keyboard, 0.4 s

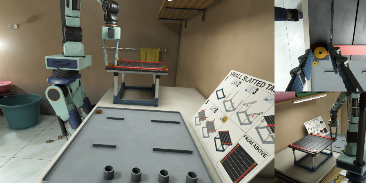R -143 113 957, 0 100 0, 98 0 21, 35. Base. Camera 362, 1 28 96, 100 -5 0

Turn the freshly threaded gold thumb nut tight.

> x17
